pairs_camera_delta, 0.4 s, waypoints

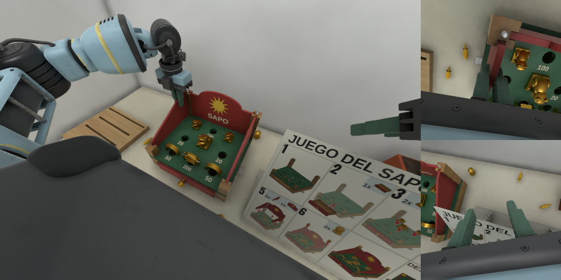R 295 -17 248, 3 5 100, 100 4 -3, 49. L -119 -145 538, 0 62 78, 88 37 -30, 7. Base. Camera 509, 0 -62 -78

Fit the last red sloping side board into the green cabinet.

R: position x=+0 y=+0 z=+0 | L: position x=+0 y=+10 z=+12 rotation rx=-0.1 ry=+0.2 rz=+0.1 grip=-7
